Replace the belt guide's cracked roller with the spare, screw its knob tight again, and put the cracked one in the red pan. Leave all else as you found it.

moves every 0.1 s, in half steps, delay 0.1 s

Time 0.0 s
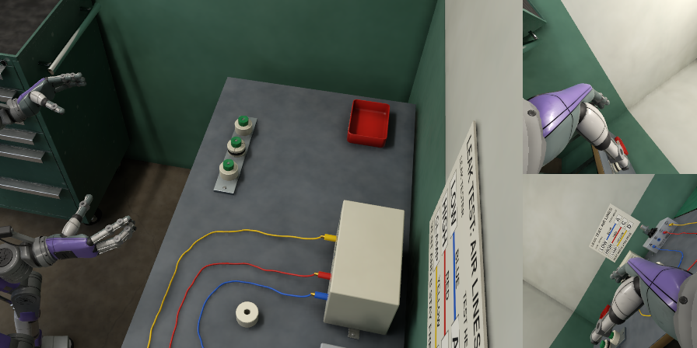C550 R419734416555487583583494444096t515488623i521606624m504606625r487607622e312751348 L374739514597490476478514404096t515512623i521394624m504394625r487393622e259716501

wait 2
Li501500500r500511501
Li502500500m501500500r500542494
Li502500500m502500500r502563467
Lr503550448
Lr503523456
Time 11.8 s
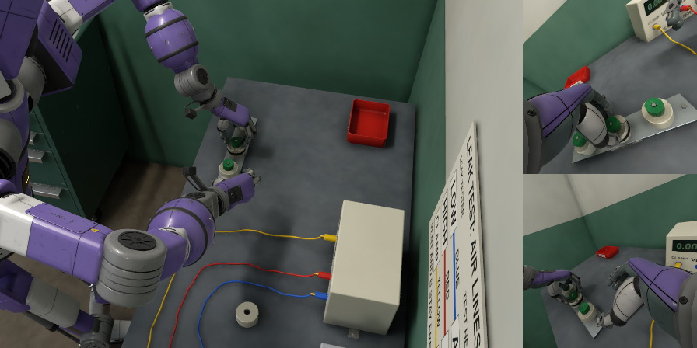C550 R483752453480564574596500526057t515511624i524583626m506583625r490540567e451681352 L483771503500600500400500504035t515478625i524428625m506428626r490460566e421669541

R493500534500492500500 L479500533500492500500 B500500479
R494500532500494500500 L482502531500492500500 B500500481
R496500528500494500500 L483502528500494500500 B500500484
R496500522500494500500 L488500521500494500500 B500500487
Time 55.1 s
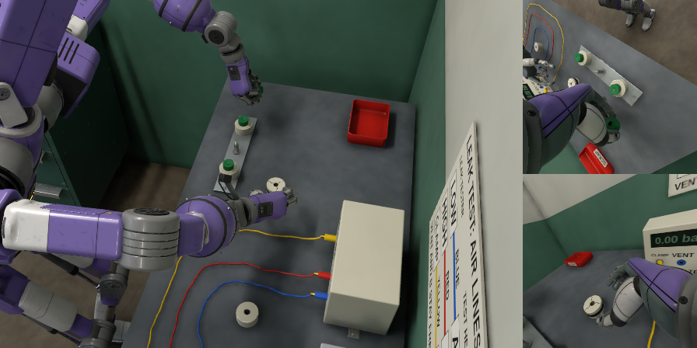C550 R506765450502565576600500497057t515510624i524582625m506583625r490540566e455687368 L497754535558570542513441580022t516472624i523436626m507435625r490457556e411671547

R472484395499512502500
R472486395499512502500
R472488395502510501500
R474490396502510501500
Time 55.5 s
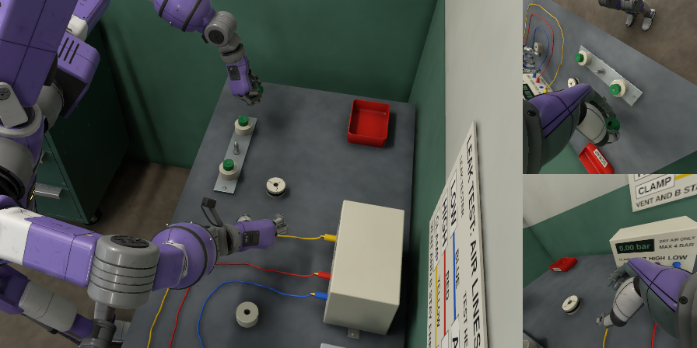C550 R501761427509565575599500488057t515510624i524582625m506583625r490540566e449680349 L497754535558570542513441580022t515472624i523436626m506435625r490457556e411671547

R472492393500512500500
R472494395500512500500
R472494393500512500500
R472496393499512502500e418510417
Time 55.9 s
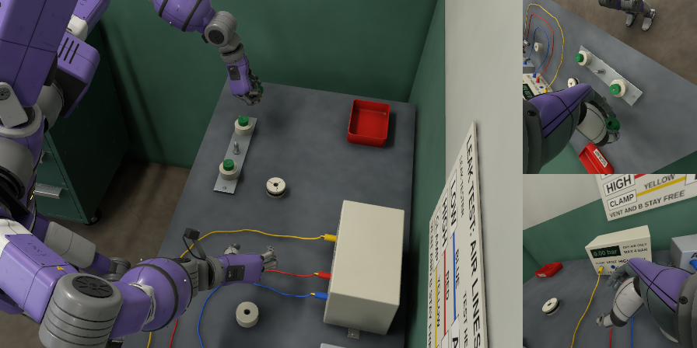C550 R495759404516565574598500479057t515510624i524582625m506583625r490540566e438678331 L497754535558570542513441580022t515472624i523436626m506435625r490457556e411671547

R474498394500514500500e410518421
R474500396500514500500e405522429
R474502400500512500500e403526439
R477504403500512500500e409526452
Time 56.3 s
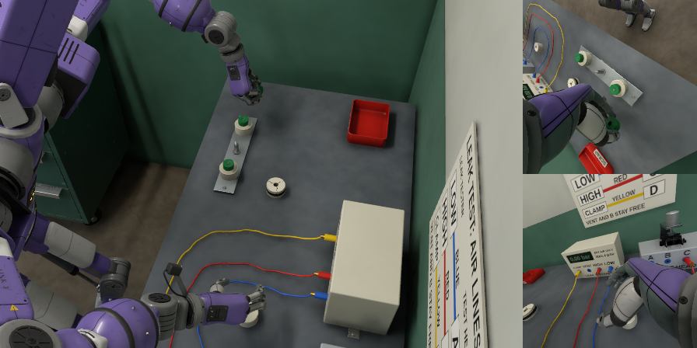C550 R490759381524565572595500469057t515510624i524582625m506583625r490540566e419681314 L497754535558570542513441580022t515472624i523436626m506435625r490457556e411672547

R481512422500510500500e430524469 Lt500481494i499512496
R487514444500508500500e453522482
R493514467
R499510487
